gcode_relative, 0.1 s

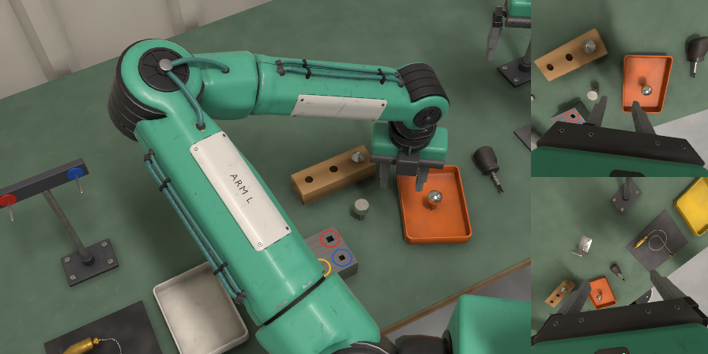R 665 22 1077, 0 0 -100, 0 -100 0, 110. L 481 204 951, -1 0 -100, 0 -100 0, 46. Camera -151 266 1858, 55 15 -82, 16 -98 -7

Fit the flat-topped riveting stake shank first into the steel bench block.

T2 G91 G1 X-4.6 Y13.8 Z-3.0
